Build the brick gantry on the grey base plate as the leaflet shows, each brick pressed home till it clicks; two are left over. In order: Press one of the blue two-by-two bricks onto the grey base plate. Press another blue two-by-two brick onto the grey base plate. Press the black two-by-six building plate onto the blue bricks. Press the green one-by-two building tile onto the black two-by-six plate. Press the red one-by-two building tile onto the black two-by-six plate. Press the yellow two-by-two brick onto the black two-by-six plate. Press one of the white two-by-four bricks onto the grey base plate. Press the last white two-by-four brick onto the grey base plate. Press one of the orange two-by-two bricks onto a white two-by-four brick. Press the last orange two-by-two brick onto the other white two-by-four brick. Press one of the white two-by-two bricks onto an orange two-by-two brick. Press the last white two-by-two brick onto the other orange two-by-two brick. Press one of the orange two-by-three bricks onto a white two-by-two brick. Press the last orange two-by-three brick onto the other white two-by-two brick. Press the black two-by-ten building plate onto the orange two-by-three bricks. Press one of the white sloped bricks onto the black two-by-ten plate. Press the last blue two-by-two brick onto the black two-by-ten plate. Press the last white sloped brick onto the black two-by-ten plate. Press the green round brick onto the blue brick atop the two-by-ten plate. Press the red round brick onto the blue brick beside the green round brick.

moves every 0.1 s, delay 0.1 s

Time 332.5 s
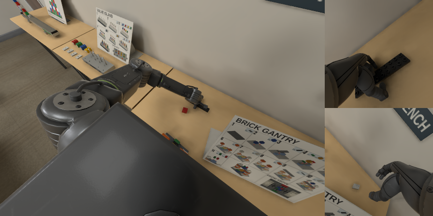C562 R630574277500600500546500589044t513511604i520567605m506567605r492534555l482533550e616543182 L559661343508599488440495420027t513489590i513433590m505464562r492466555l482467550e473583336

hold
hold
Lt501495500i500504502
hold
hold
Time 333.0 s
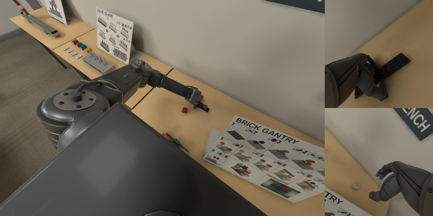C562 R630574277500600500546500589044t513511604i520567605m506567605r492534555l482533550e616543182 L559661344508599488440496420025t513487590i513435590m505464562r492466555l482467550e473583336

Li500504501
Lt500498500i500504501
Li500504501
Lt500498500i500504501
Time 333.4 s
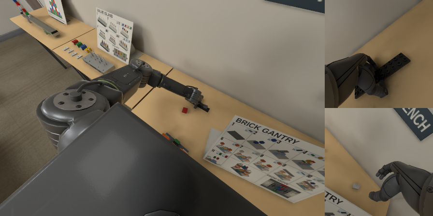C562 R630574277500600500546500589044t513511604i520567605m506567605r492534555l482533550e616543182 L559661344508599488440496420018t514483590i514440590m505464562r492466555l482467550e473583336

Lt500497500i500504501
Lt500500499i500500501
Lt500497499i500502500m500500499r500500499l500500499
Lt501495498i501505499m500500497r500500497l501500498
Lt501494499
